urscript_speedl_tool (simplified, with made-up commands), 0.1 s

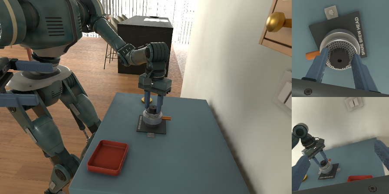R -214 161 354, 98 7 19, 17 19 -97, 110. L 48 349 592, 1 100 1, -84 1 54, 40. Base. Camera 431, 3 46 89, 100 -6 0

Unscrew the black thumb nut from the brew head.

right: speedl(in_tool([0.000, 0.000, 0.000, 0.00, 0.00, 0.00]), a=5)
right: rq_move(0)
left: speedl(in_tool([-0.001, 0.004, 0.002, -0.01, 0.00, 2.12]), a=5)
left: rq_move(162)
set_base([0.000, 0.000, 0.00])
